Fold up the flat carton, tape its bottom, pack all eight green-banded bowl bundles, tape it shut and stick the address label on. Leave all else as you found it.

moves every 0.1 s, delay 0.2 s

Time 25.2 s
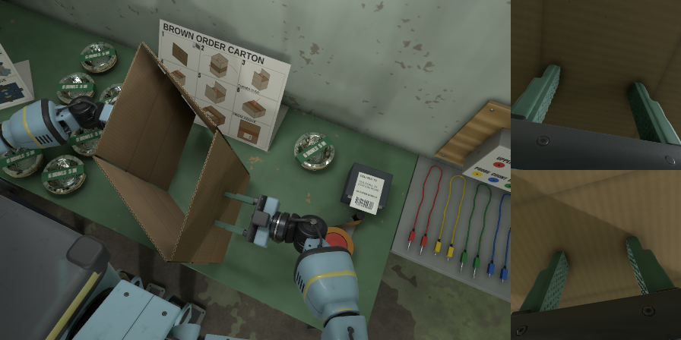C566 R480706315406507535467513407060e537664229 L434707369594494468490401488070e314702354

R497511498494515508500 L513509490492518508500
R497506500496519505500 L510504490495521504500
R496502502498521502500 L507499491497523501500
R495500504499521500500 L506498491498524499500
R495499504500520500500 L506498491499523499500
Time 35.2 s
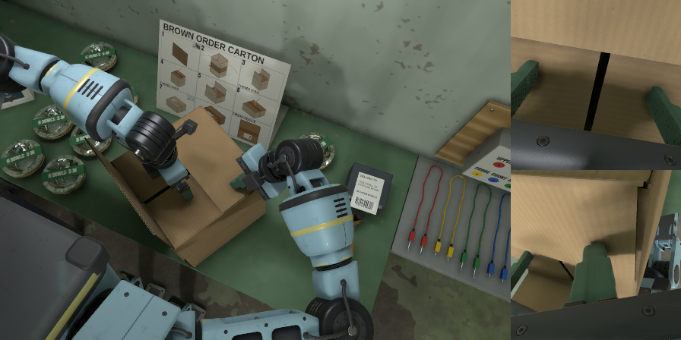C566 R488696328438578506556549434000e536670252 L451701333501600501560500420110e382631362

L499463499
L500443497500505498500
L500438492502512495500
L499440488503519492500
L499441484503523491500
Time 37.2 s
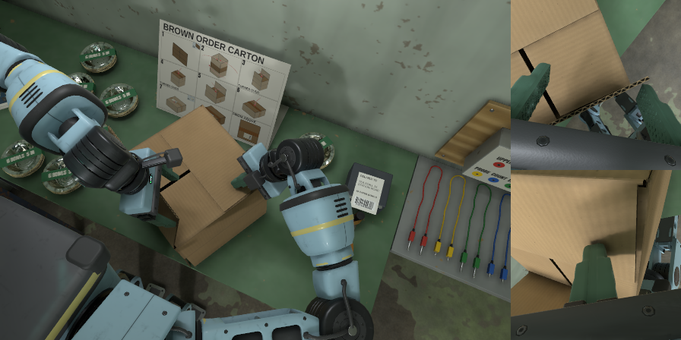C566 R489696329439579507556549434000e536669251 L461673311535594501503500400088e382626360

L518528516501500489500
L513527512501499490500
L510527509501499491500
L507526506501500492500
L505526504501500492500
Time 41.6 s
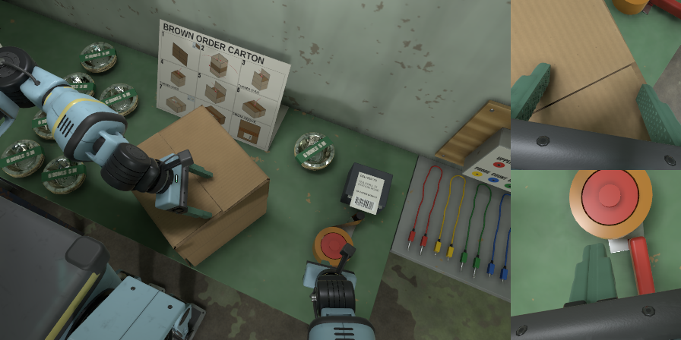C566 R546735288510589545597500477000e527645200 L473697321563578502504500400088e378648367

Re498507496
Re497509494
hold
Re498509497
Re497511495
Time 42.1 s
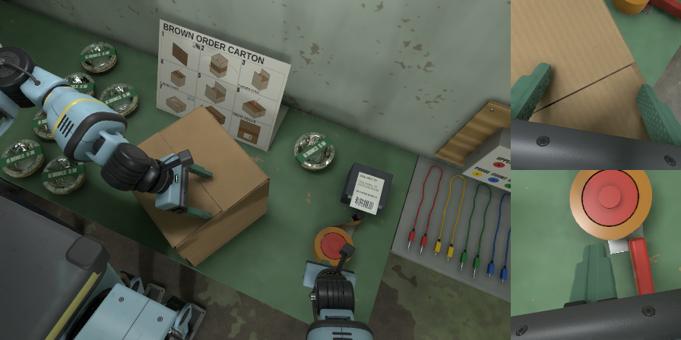C566 R546735288511588545597500477000e526649197 L473697321563578502504500400088e378648367

Re497511496
R501501500e497510496
Re497510496
R501499501e497509496
Re498506497
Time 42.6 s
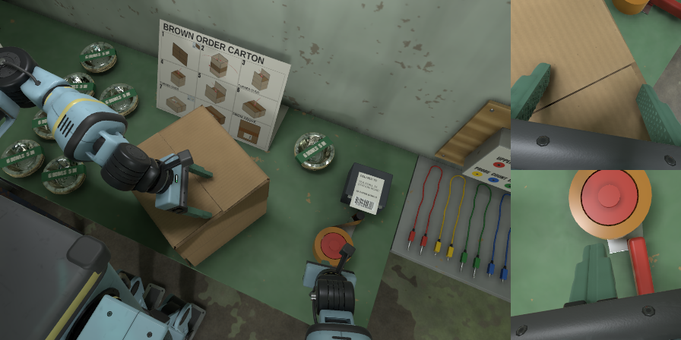C566 R546735288511588545597500477000e524654195 L473697321563578502504500400088e378648367

hold
hold
hold
hold
R509512490500500500540
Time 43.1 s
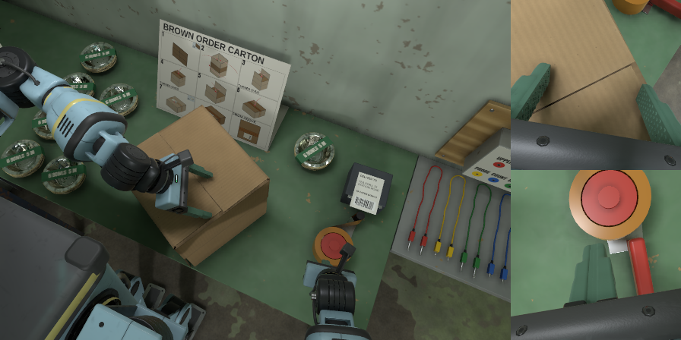C566 R546735288511588545597500477000e524656194 L473697321563578502504500400088e378647366

R517524479500500500540
R521530475500500500540
R519530478500500500540
R514531487500500500540
R510532495500500500540e513497520
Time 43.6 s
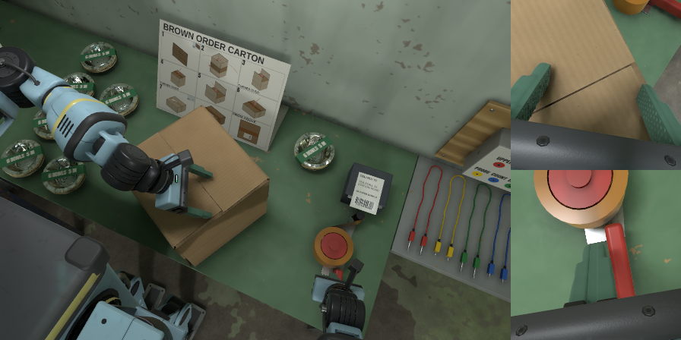C566 R554746279511589545597500477003e524656194 L473697321563578502504500400088e378647366

R505531502500500500540e516498527
R501537500498501502529e516502528
R503539498e514505526
R505504500499500502489e499500498 L508502502500500501500
L509502502
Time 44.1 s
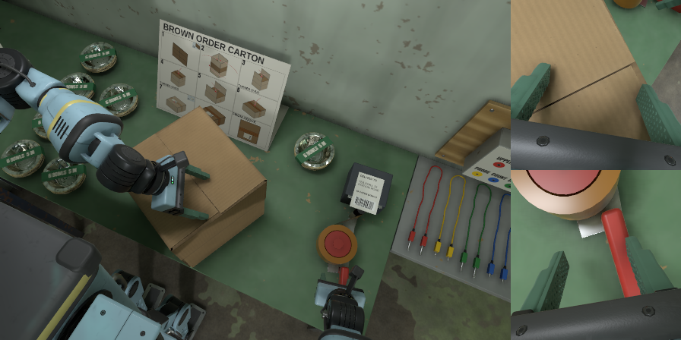C566 R556751280516586549597495477058e528654201 L471697320563577502503500400088e378648366

R500504506
hold
hold
R497505501500500502500
R498504500
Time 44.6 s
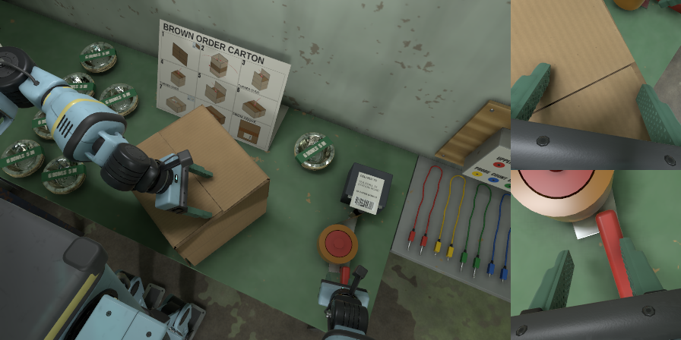C566 R557751280515586548597496477048e527654199 L473697321563578502503500400088e378647366

R498496501 L502504499
R498485501499500503500 L501505499
R499475502498500504500
R500471504497500505500
R500480503498500504500
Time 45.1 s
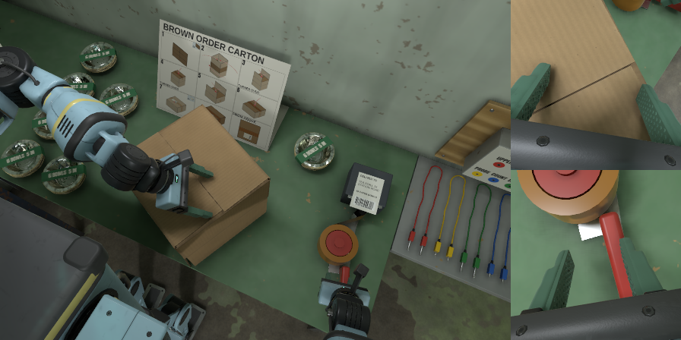C566 R557745281512587547597499477048e525653196 L473697321563578503504500400088e378647366

R501492502
hold
hold
hold
hold
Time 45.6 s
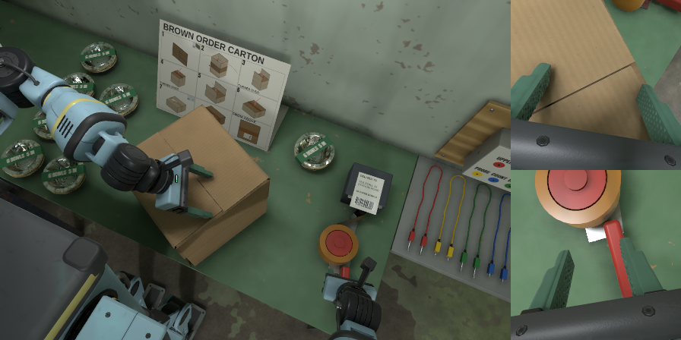C566 R557739282509588546597502477048e525653195 L473697321563578503504500400088e378647366

R500501499
R500502499
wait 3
R506508496500497500512 L501506498
R510517493500494500500
R509524494500494501500
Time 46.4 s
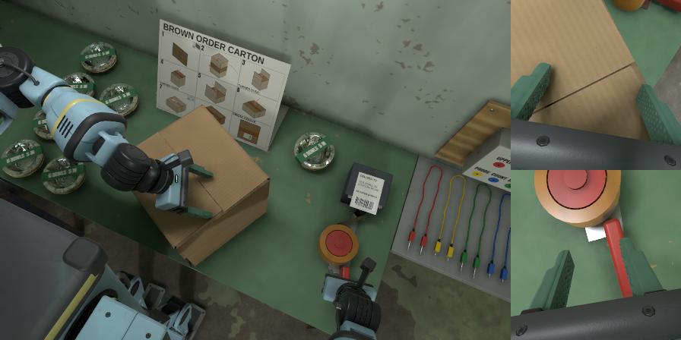C566 R557740281509588546597502478050e525653196 L473697321563578503504500400088e378647366

R506526497500496501500
R503528500500498500500 L500506499
R501529502
R500530503
R500528503 L501506498
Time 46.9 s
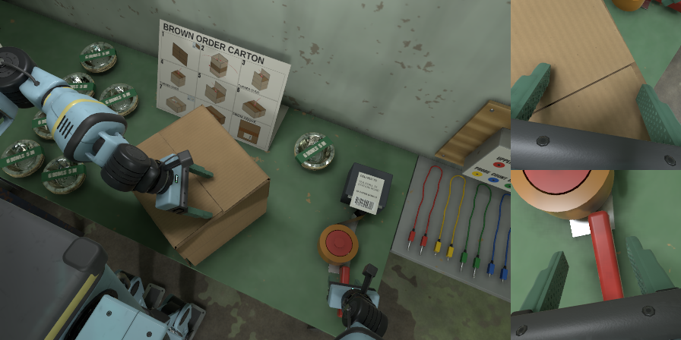C566 R560753279505588546599502485060e530655204 L473697321563577503504500400088e377647366

R500518502
hold
hold
hold
R504502500500500501460
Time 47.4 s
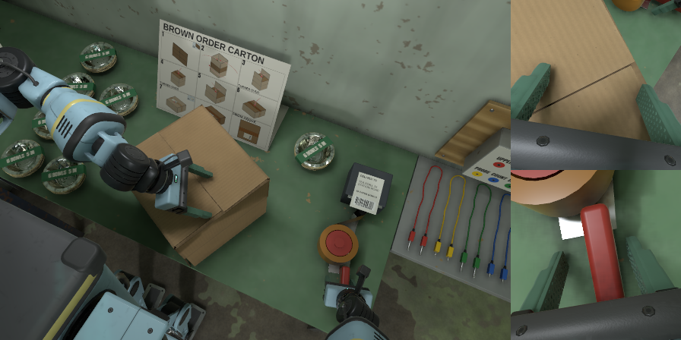C566 R560761281506588547599501485060e532656210 L473697321563577502504500400088e377647366

R507499500499500500460
R504499501499500500460
R501499501500501500462
hold
hold
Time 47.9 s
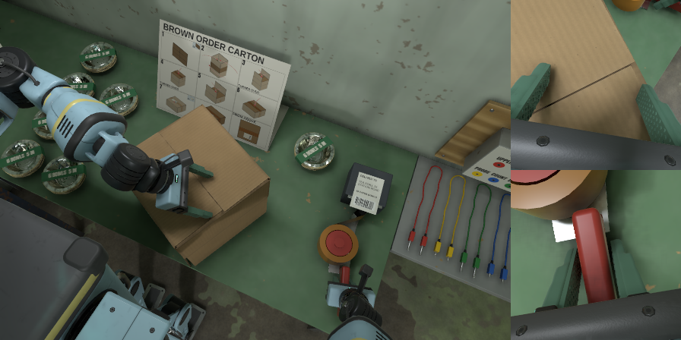C566 R562761281507589546599500485022e532656210 L473697321563577503504500400088e378647366

hold
R500499498
R498495490
R497489482
R498476483
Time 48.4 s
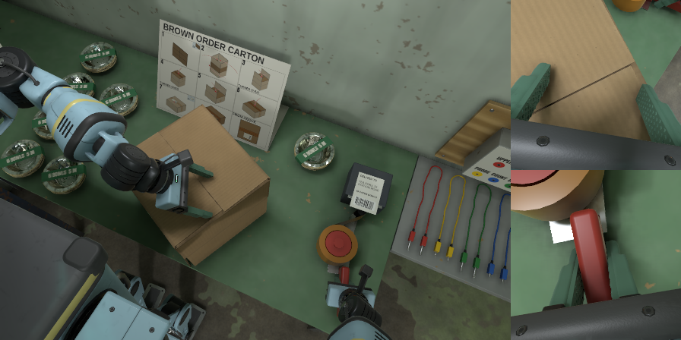C566 R562760279507589545599500485022e531656208 L473697321563577502504500400088e377647366

R499462488501500500500
R500452496
R499449503499500500500
R496449515496502501500
R494451526492505503500
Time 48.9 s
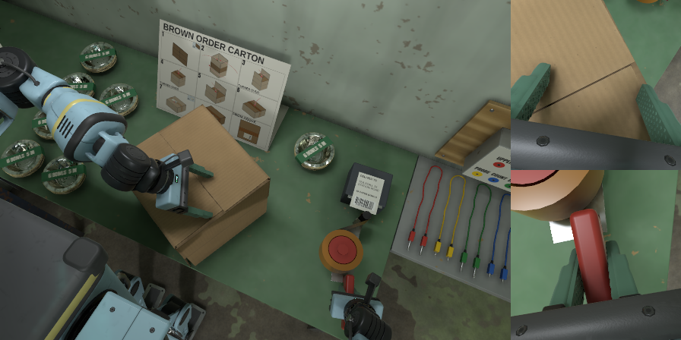C566 R561741273507590543599500485022e524650194 L473697321563577503504500400088e378647366

R491457537487507505500
R488463546484508506500
R486466550484509506500
R485465550484510506500
R482461547483510506500
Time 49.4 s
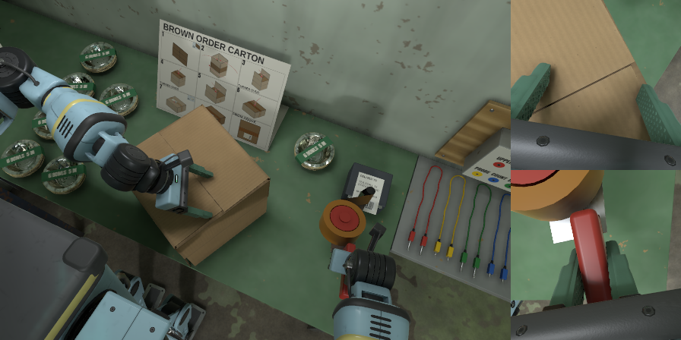C566 R555719292503598517596502471022e532651210 L473697321563577503504500400088e378647366

R478459544483510507500
R474455540484510509500
R471453535485510510500e502488561
R468450529486510510500e497483554
R466449525487511511500e494477547
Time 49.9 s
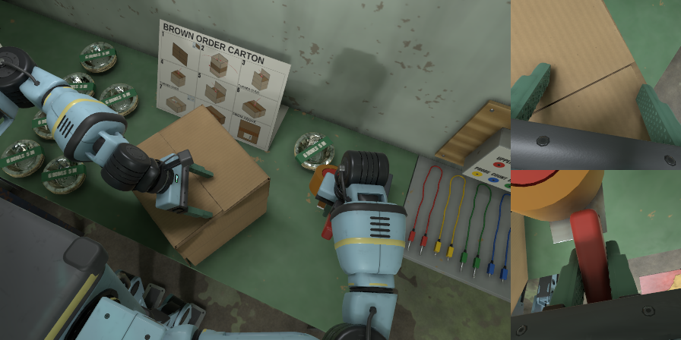C566 R543697314488598485588503452022e538651246 L473697321563577503504500400088e378647366

R466449520488510511500e491469539
R465452517488510511500e487459532
R465451516489510510500e482449527
R465453515490510510500e478447525
R462456517490509510500e474452526
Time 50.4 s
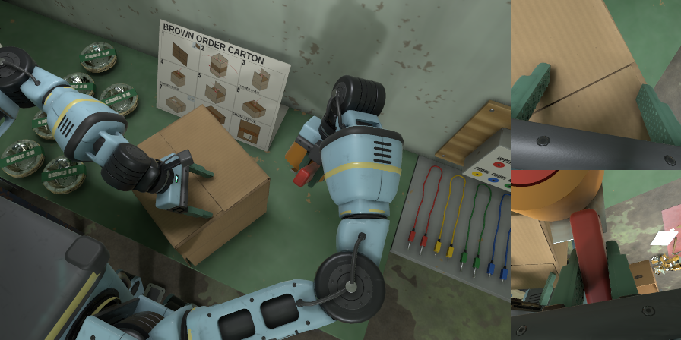C566 R523670324464587466576506435022e532632267 L473697321563577503504500400088e378647366

R456457520491508510500e469455527
R450464522493506510500e471467526
R446470523495504510500e476481523
R444480523496502510500
R442486523498501509500
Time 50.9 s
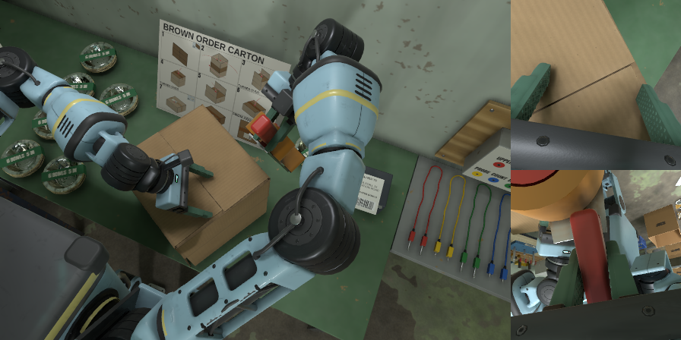C566 R498649334444572459566508425022e518612281 L473697321563577502504500400088e378647366

R440489524499500509500
R440489524500499509500
R440490524499499509500e476501526
R440490524499499509500e473501526
R440491524500499509500e472504527
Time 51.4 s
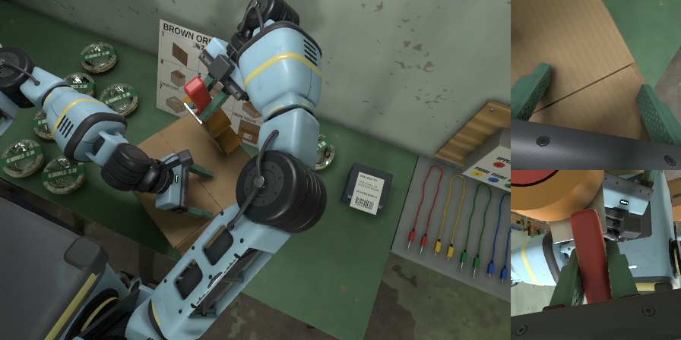C566 R466643347434561457564516425022e506612294 L473697321563577502504500400088e378647366

R441492524500500509500e470506528
R448497524499499509500e469513528
R458510524498499509500
R473525521497499508500
R486535515498499505500
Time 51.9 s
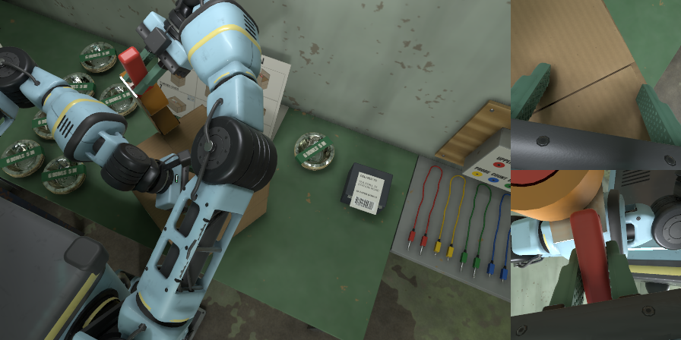C566 R437641359427550454563524426022e490618309 L473697321563577503504500400088e378647366

R495541508499500503500
R499543502499500501500
R501532499
R501514499
hold
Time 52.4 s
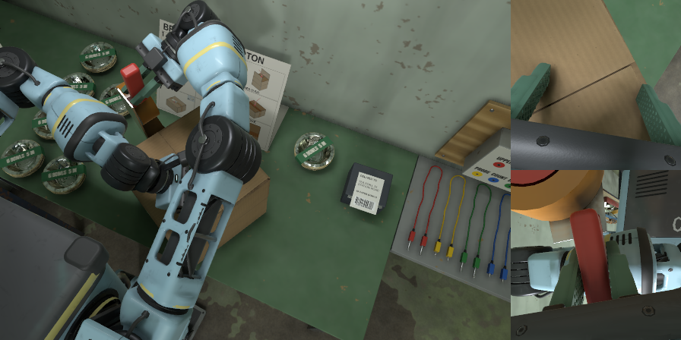C566 R433661364425545451562523425022e488630315 L473697321563577502504500400088e378647366

hold
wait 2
R501499500501500501500
hold
hold
R501499501
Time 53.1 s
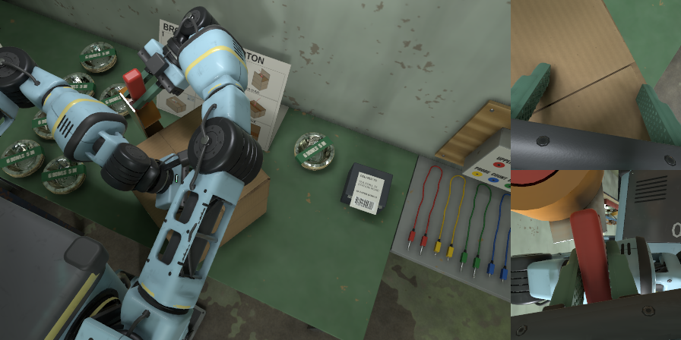C566 R433662364425545452562524426022e488630315 L473697321563577502504500400088e378647366

R502498501499500500500
R503498500499500499500
R504499498498500498500
R505499496497500498500
R506499494497500498500
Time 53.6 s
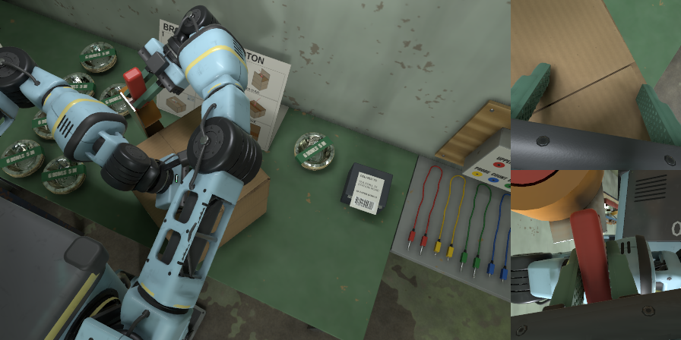C566 R433661364426546451563522425022e488630315 L473697321563577502504500400088e378647366

R507499493496500497500
R506500494
R505500496495499496500
Re493496502
hold
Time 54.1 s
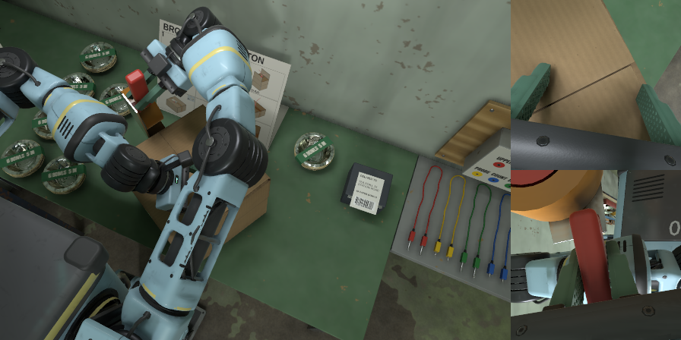C566 R435661362425545452562523425022e490629314 L473697321564577503503501400088e378647366

hold
R506496493496499497500
R509490490497500498500
R510483490498500499500
R509479490498499499500
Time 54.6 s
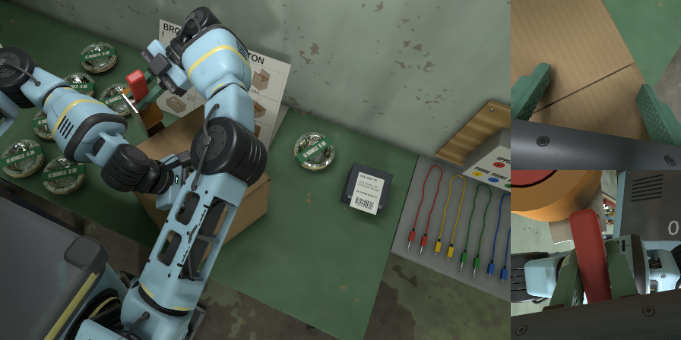C566 R435661362425545451562523425022e490628313 L473697321564577502503500400088e378648366

R507480492498499498500
R507481493497499498500
R507484493497499498500
R507487493497499498500
R506490493
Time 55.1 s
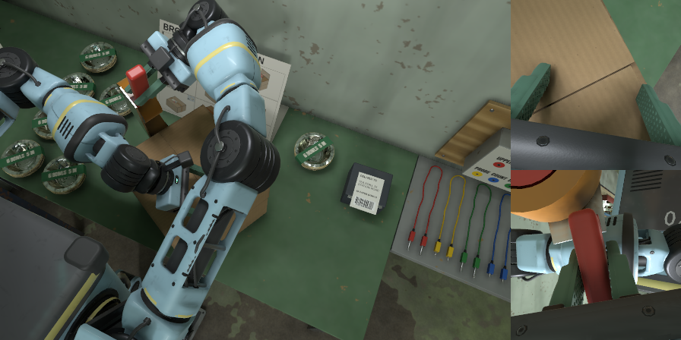C566 R438650359423545454561530427022e496622308 L473697321564577502503501400088e378648366

R506493493
R506496494
R506499494
R507502493496500497500
R507505492497500498500
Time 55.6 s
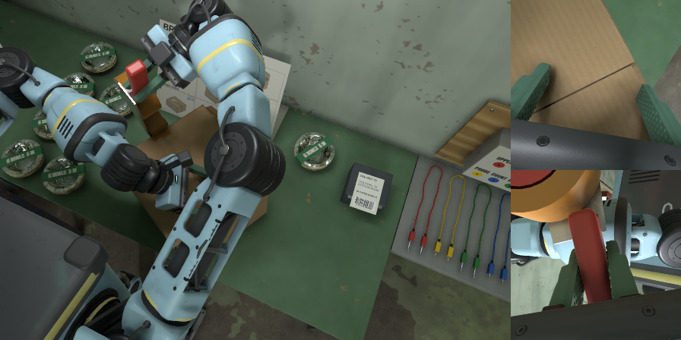C566 R439645357423544454561531427022e497620306 L473697321564577502503500400088e378648366

R508507492
R508507492
hold
R503508497
hold
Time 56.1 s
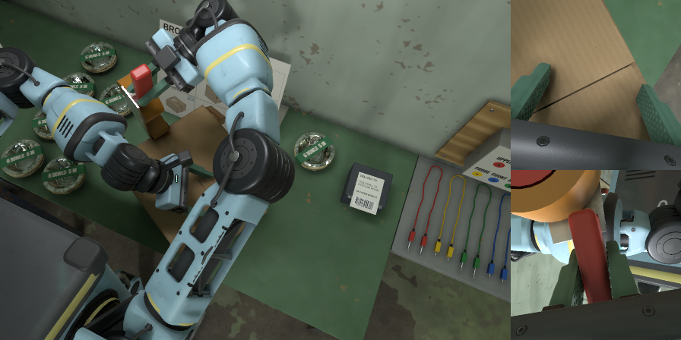C566 R442645353422543455560533427022e501620303 L473697321563577502503500400088e378648366

hold
R502507500 L496493500500497502500
R502506500 L490482501499491502500
L476482504499478502500
L460494506499467504500e501485498
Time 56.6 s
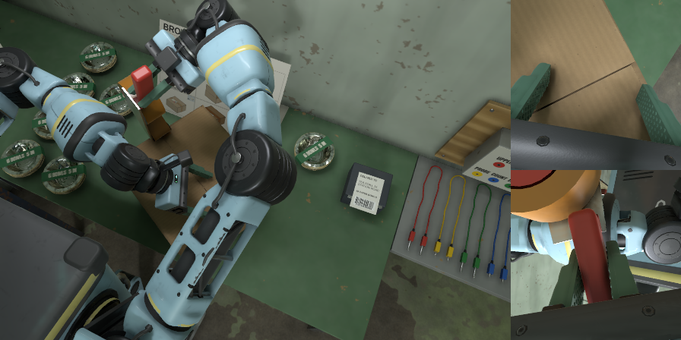C566 R442645353422543454561532427022e501620304 L472695321562578504506500400088e377645366

L452502507499461505500e504488496
L454506507498463504500e507493495
L470514504499475503500
R503507498 L487522502500489502500
R511507487498500498500e511495488 L497516501500497501500
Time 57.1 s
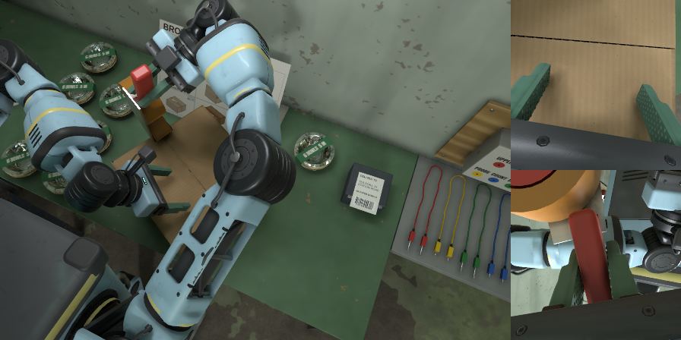C566 R442644353423544454561531427022e501619304 L451693324546582534560499420088e379642365

R522507474499500499500e523492476
R531507464500500500500
R536507459501500501500
R538507456502500501500
R539508455502500502500e534504451
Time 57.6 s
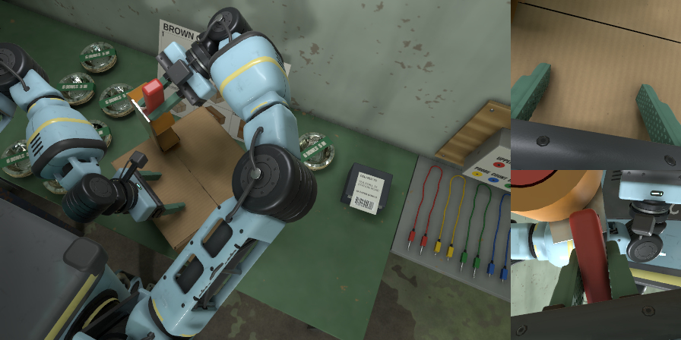C566 R452645341422544455560534428022e514617289 L450697324544582537564500423088e380643365

R540508453503500503500e531507448
R542509451504500503500e529512444
R542510451505500504500e526518442
R541510452506500505500e521522443
R540511453506500505500
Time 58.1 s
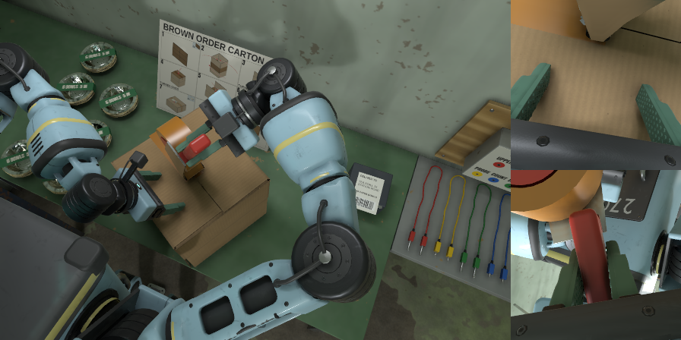C566 R472647317418541461556547432022e531622260 L450697324544582537564500423088e380643365

R538511455506499505500
R534512460507499506500
R530512465507500506500
R526511470506500505500
R523511473506500505500
